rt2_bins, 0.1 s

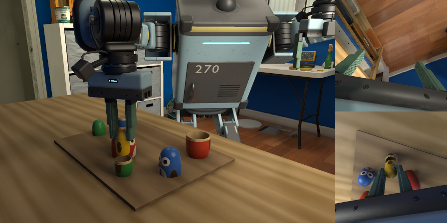R 655 -328 97, 0 0 -100, -37 -93 0, 25. L 411 203 203, 0 0 -100, 0 100 0, 110. Base. Camera 1144 -267 281, -96 6 -28, 6 100 0

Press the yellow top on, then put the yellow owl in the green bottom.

0 128 128 123 128 128 128 255 128 128 128 128 128 128 0 128 128 128
